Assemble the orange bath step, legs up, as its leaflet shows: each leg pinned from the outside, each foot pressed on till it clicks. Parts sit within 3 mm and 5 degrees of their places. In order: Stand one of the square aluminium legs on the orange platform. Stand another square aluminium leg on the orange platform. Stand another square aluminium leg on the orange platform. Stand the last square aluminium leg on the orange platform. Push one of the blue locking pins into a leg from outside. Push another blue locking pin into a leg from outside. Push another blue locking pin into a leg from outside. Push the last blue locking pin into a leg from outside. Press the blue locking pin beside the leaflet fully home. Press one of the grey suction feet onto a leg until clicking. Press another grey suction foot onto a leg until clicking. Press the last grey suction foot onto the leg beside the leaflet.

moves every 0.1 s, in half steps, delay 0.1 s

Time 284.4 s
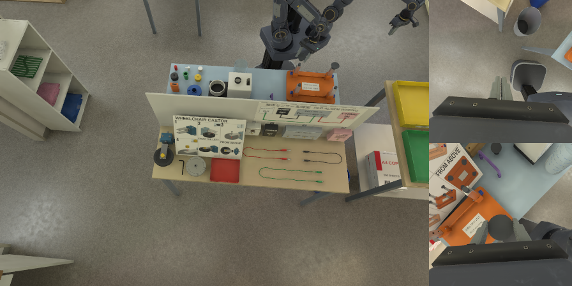C569 R634839522475594476431500572052e588754576 L783832565500600500405500468002e732758623

R506528504498500500500
R508540506
R506542508
R502538506
R500530504e528496504
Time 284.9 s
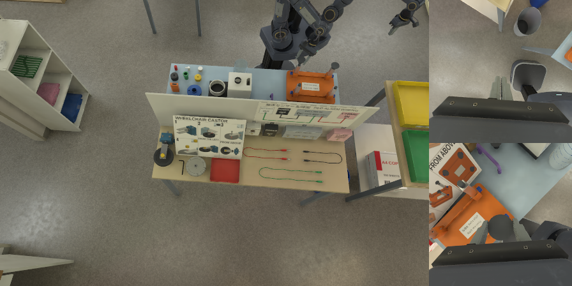C569 R636849523475594475431500572052e595753575 L783832565500600500405500468002e732758623

R498522502e524496503
R500516502e516498501
R498516500
R498516502
R498516502
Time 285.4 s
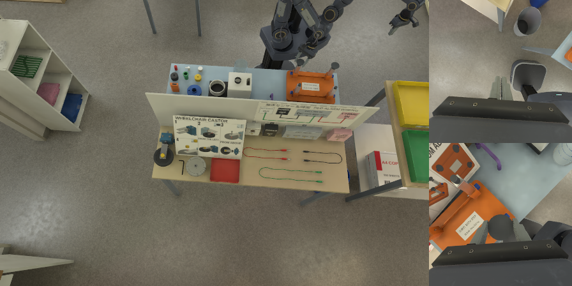C569 R636854523475594475431500572052e600752575 L783832565500600500405500468002e732758623

R498516502
R496516500
R496522498
R494524498
R494526498
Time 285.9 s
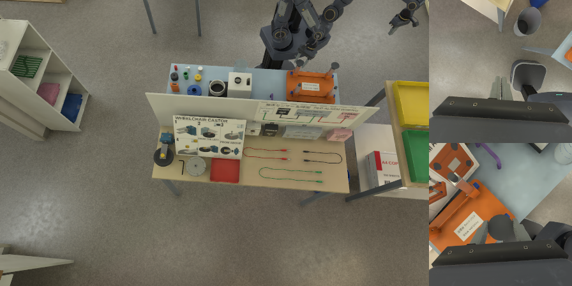C569 R636855523475593475431501572052e602752575 L783832566500600500405500468002e732758623

hold
hold
R494514500
R494506502
R496498502
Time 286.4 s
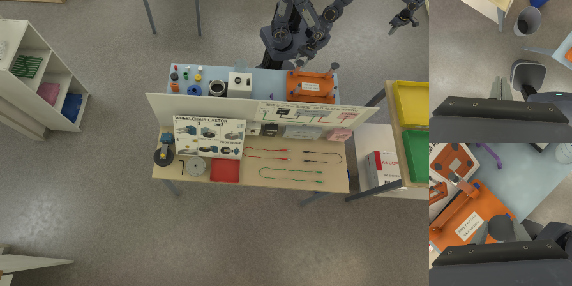C569 R636855523475594475431501572052e601752575 L783832565500600500405500468002e732758623

R496494502
R498492502
hold
hold
R498494502500500500520
hold
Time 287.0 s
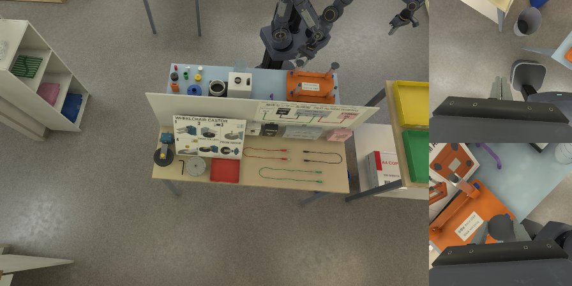C569 R636855523476594475431501572052e600752575 L783832565500600500405500468002e732758623

hold
hold
hold
hold
R498496502
